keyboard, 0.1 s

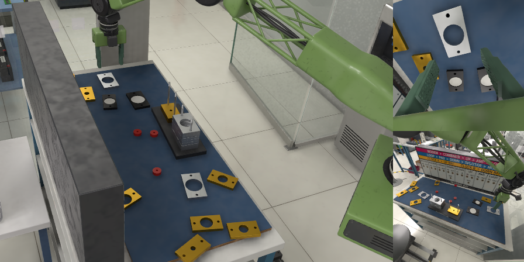R -237 870 1473, 0 100 0, 91 0 42, 70. Base. Camera 973, 6 62 79, 100 -9 0

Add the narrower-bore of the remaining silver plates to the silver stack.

> a2 f12 w3
